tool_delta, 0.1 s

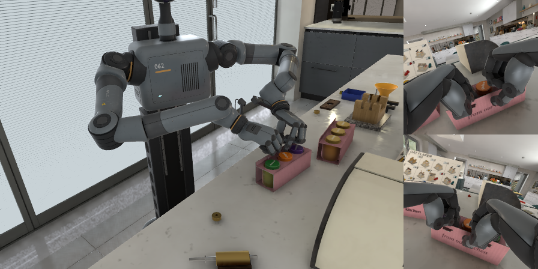R 214 507 867, 52 85 11, 63 -30 -72, 0, tips 17 22 124, 23 32 84, 6 35 77, -12 33 68. L 257 513 888, -14 86 -49, -63 30 71, 0, tips 23 -44 81, 23 -39 120, 6 -44 75, -13 -40 67. Base. Camera 587, -2 45 89, 100 5 0

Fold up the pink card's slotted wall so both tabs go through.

R500494500500500500500t500501500i500500501m500500500r500500501 L498502504499500500500t501500500i500502499m500500500r500500500 B500500500
